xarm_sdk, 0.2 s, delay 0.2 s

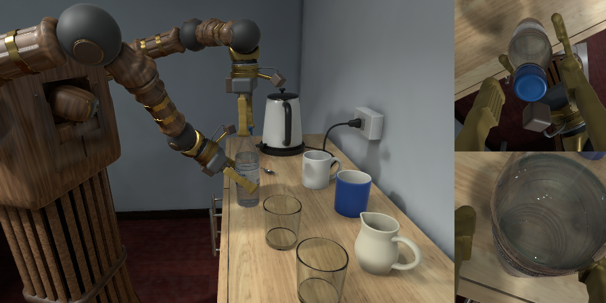R 540 104 74, 71 30 -64, 39 -92 0, 99. L 542 104 218, 0 0 -100, 1 -100 0, 56. Camera 679 -572 413, -25 90 -35, 97 25 -5
right.set_servo_cartesian([539.9, 104.1, 74.4, -179.9, -50.2, 22.9])
right.set_gripper_position(839)
left.set_servo_cartesian([542.0, 104.4, 217.6, 180.0, 0.1, 0.7])
left.set_gripper_position(476)

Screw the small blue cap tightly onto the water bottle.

right.set_servo_cartesian([499.5, 87.5, 110.1, -179.8, -50.2, 22.8])
right.set_gripper_position(850)
left.set_servo_cartesian([541.6, 104.9, 259.5, 179.9, 0.1, 0.6])
